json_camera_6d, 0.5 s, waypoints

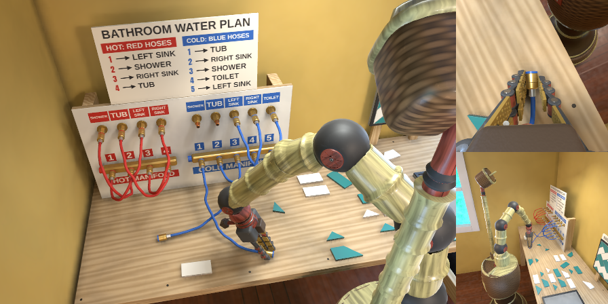R 129 331 1233, 43 69 58, -23 71 -67, 22. Base. Camera 1057, -3 -78 -62
{"arm": {"position": [0.129, 0.331, 1.233], "rotation": [0.876, -0.151, -0.459, -0.229, 0.706, -0.670], "gripper": 0.022}, "base": [0.000, 0.000, 0.000]}

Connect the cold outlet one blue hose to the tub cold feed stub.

{"arm": {"position": [0.077, 0.239, 1.211], "rotation": [0.893, -0.436, -0.116, 0.239, 0.675, -0.698], "gripper": 0.000}, "base": [0.000, 0.000, 0.000]}
